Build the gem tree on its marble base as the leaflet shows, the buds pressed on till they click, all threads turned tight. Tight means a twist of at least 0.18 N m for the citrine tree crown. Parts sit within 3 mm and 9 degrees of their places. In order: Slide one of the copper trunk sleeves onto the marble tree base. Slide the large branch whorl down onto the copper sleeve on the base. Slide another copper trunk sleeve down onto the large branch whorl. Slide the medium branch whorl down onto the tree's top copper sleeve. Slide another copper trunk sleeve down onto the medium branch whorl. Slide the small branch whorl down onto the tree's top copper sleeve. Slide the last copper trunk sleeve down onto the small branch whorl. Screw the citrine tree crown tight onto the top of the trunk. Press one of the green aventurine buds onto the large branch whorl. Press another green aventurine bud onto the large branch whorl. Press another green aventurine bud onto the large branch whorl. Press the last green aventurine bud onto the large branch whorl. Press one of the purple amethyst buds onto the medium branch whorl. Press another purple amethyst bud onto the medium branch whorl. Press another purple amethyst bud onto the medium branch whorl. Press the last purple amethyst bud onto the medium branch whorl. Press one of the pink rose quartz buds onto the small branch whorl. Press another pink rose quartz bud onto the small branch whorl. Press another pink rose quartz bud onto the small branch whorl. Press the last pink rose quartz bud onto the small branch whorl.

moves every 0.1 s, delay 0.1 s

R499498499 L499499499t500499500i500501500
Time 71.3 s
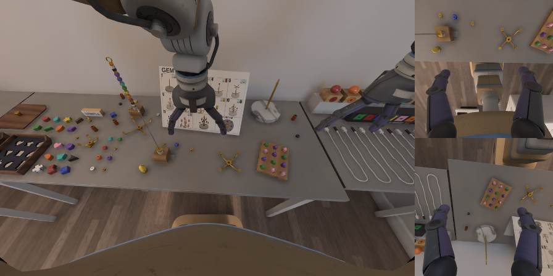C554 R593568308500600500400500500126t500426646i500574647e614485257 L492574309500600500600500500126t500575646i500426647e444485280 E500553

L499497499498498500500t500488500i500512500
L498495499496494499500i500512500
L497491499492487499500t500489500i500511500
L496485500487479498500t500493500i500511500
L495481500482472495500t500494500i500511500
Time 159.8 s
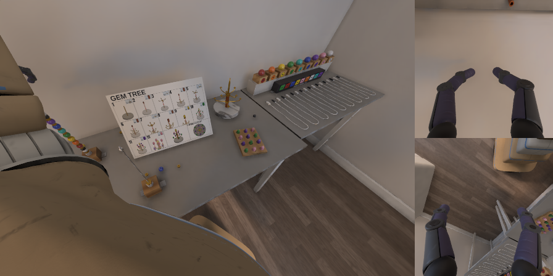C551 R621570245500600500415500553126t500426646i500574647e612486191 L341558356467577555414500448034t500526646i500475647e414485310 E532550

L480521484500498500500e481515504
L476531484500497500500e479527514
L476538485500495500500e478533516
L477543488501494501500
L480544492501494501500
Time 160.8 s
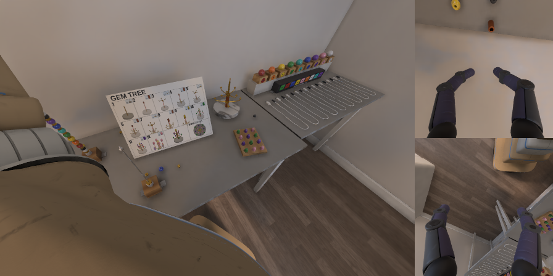C551 R621569245500600500415500553126t500426646i500574647e613486191 L318606349460577550422500438035t500526646i500475647e390515314 E532550

L483546500500504501500
L484543500500507500500
L486537500501508500500
L491525500501506500500
L495514500500504501500
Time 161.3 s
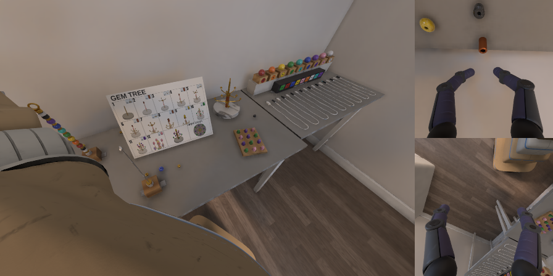C551 R621569245500600500415500553126t500426646i500574647e613487191 L311626349466577554415500447035t500526646i500475647e379538304 E532550

L498505500500502501500
hold
hold
hold
hold
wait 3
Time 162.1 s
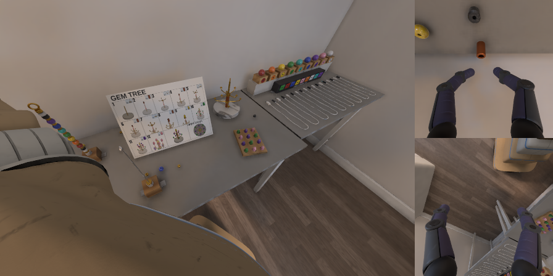C551 R621569245500600500415500553126t500426646i500574647e613486191 L311627349466577555415500448035t500526646i500475647e378540303 E532550

L501502499
L502506500
L502512500
L503517499
L503518499
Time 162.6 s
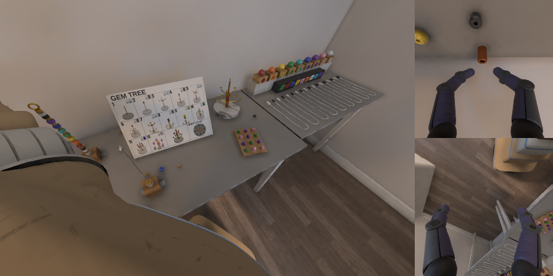C551 R621569245500600500415500553126t500426646i500574647e613486191 L311634350466577555415500448035t500526646i500475647e377544301 E532550

L501515499
L500510499
L501506499
L501502499
hold
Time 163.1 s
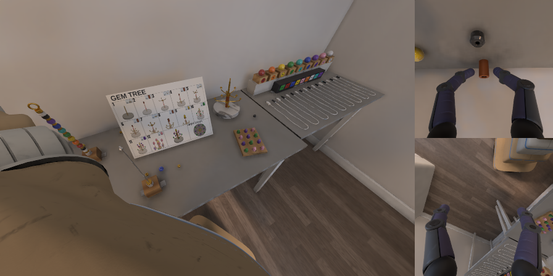C551 R621569245500600500415500553126t500426646i500574647e613486191 L312638350466577555415500448035t500526646i500475647e377550299 E532550

hold
L500499498t500495500i500505500
hold
L500499498t500495500i500505500
Lt500495500i500505500
Lt500495500i500505500
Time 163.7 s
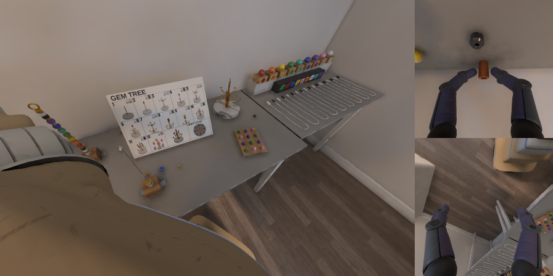C551 R621569245500600500415500553126t500426646i500574647e613486191 L312639350466577555415500448023t500520646i500480647e377550298 E532550

Lt500495500i500505500
Lt500495500i500505500
Lt500499500i500501500
Lt500496498i500506498
Lt500493497i500511496
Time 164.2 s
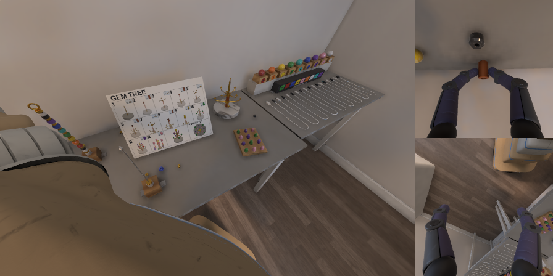C551 R621569245500600500415500553126t500426646i500574647e613486191 L311639350466577555415500448016t500516646i500483647e377550298 E532550

Lt500492497i500512495
Lt500492497i500512495
L501497498
L501494498
L501488499
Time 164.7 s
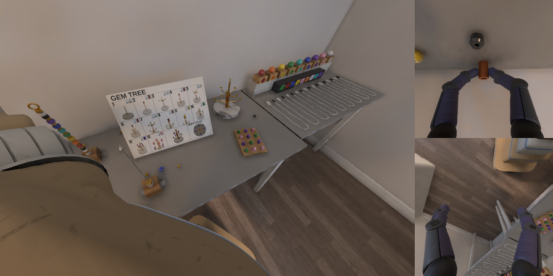C551 R621569245500600500415500553126t500426646i500574647e613486191 L312638349466577555415500448014t500515646i500484646e377549299 E532550

L501478498501499500500
L503467496500497500500
L504456495500496500500
L506447494500495499500
L507445492500493499500
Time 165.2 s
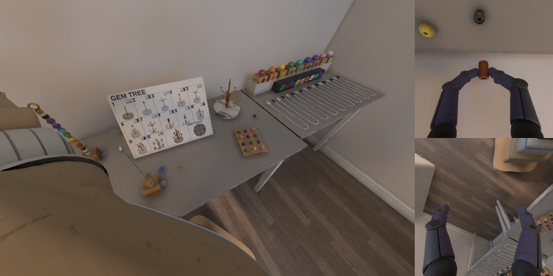C551 R621569245500600500415500553126t500426646i500574647e613486191 L314616347463577552419500442014t500515646i500484646e381531308 E532550

L508441492500492500500
L507441492500493500500
L508441492500493499500
L512443493500494499500
L518447495500496500500
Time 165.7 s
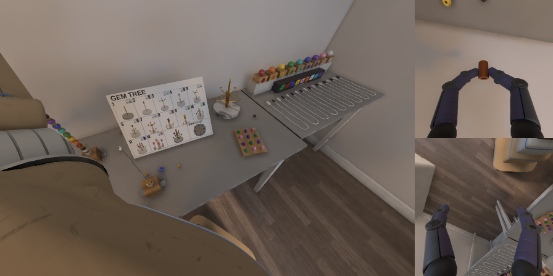C551 R621569245500600500415500553126t500426646i500574647e613486191 L319586344456576547427500432014t500515646i500484646e395509316 E532550

L526453498
L534459502500501500500
L542462504500504499500
L546466505499506499500
L547467506499506500500e542475500
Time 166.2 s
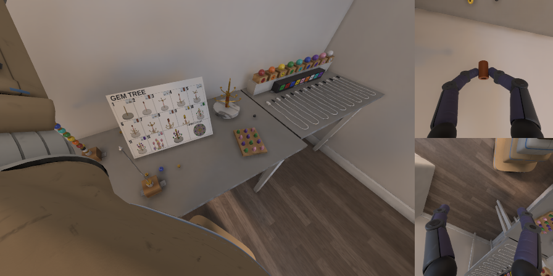C551 R621569245500600500415500553126t500426646i500574647e613486191 L337567345458576549424500435014t500515646i500484646e415493319 E532550

L548468507500506499500e543478498
L548472511500507499500e544484498
L546479515500507500500
L544488522500506499500
L544496529499505499500
